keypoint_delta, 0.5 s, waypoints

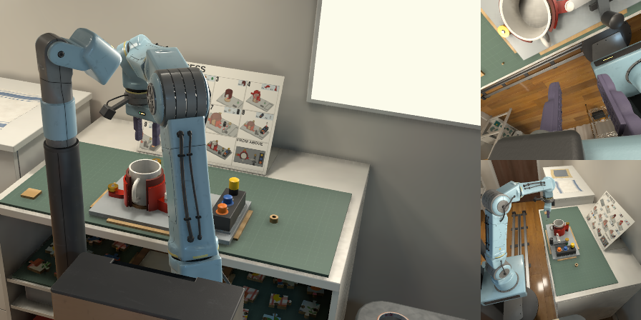R -202 647 1348, 1 100 -2, 86 -2 -51, 40. Base. Camera 1762, 2 46 89, 100 -5 0

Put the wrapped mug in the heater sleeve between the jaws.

done
